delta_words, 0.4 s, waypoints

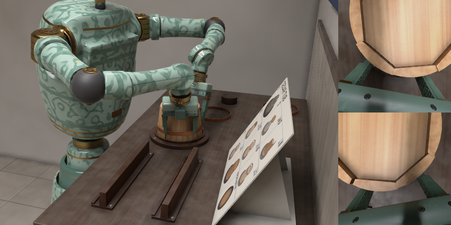R 45 525 1204, 3 95 30, 100 -3 -2, 85. L 87 524 1339, -16 95 -27, -84 2 55, 86. Base. Camera 586, 1 36 93, 100 -2 0

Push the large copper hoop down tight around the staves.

R down 16 near 1 tipaway 0 close 1 L right 1 down 17 away 1 tipaway 0 close 1 B500500500
